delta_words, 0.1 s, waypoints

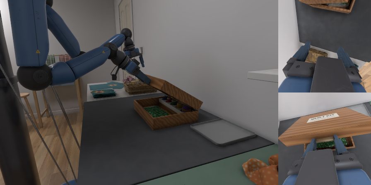R 26 127 788, 71 67 23, 30 0 -95, 60. L -25 87 1074, 23 97 7, -93 24 -29, 94. Base. Camera 332, -1 24 97, 100 4 0

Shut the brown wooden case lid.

R left 13 down 20 near 3 tipaway 1 tipright 3 close 5 L down 1 tipleft 1 B500500500
